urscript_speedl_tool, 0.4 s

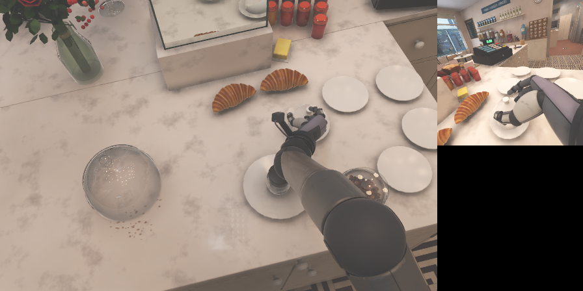R 141 722 487, -23 52 82, 96 0 28, 27, tips 13 12 104, 12 67 106, 5 36 62, -9 34 56. Camera 847, -8 87 49, 100 9 0

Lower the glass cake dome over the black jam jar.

speedl(in_tool([0.035, -0.237, -0.021, 0.44, -0.01, -0.28]), a=5)
rq_move(170)
set_thumb([0.000, 0.000, 0.000])
set_index([0.000, 0.000, 0.000])
set_middle([0.000, 0.000, 0.000])
set_ring([0.000, 0.000, 0.000])
